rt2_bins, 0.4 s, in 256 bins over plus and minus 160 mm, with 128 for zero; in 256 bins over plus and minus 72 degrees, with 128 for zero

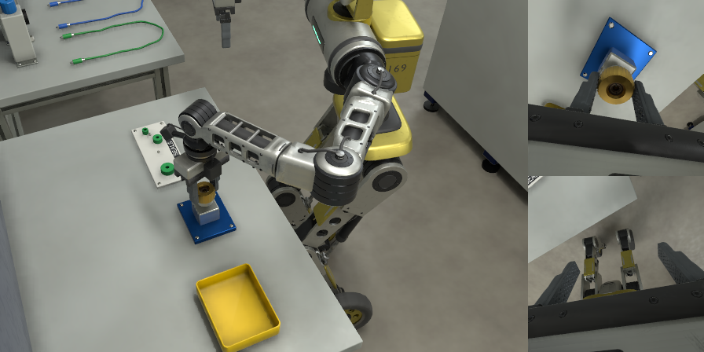R 323 -111 232, 0 0 -100, 0 -100 0, 110. L 418 295 95, 0 0 -100, -83 -56 0, 46. Base. Camera 456 1141 1054, -13 -67 -73, -99 17 2

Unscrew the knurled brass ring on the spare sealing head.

0 128 128 128 128 128 128 0 128 128 128 128 128 95 113 128 128 128
